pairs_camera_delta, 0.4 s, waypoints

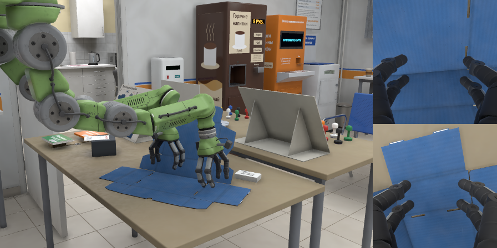R 99 190 1251, 17 98 13, -61 21 -77, 72, tips 18 -44 147, 18 44 146, -18 44 146, -18 -44 146. L -77 148 1401, -2 98 20, -83 -13 53, 85, tips 19 51 147, 18 -50 147, -18 -51 146, -18 51 146. Base. Camera 510, 0 -98 -22

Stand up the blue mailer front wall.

R: position x=+86 y=+8 z=+21 rotation rx=-3.8 ry=-8.5 rz=-2.5 grip=+1 thumb thumb_x=+0 thumb_y=+0 thumb_z=+0 index index_x=+0 index_y=+0 index_z=+0 middle middle_x=+0 middle_y=-1 middle_z=+0 ring ring_x=+0 ring_y=+0 ring_z=+0 | L: position x=+18 y=+30 z=-3 rotation rx=+0.8 ry=-6.0 rz=-2.6 grip=+1 thumb thumb_x=+0 thumb_y=+0 thumb_z=+0 index index_x=+0 index_y=+0 index_z=+0 middle middle_x=+0 middle_y=+0 middle_z=+0 ring ring_x=+0 ring_y=+0 ring_z=+0 | base forward=+0 left=+0 turn_left=+0.0
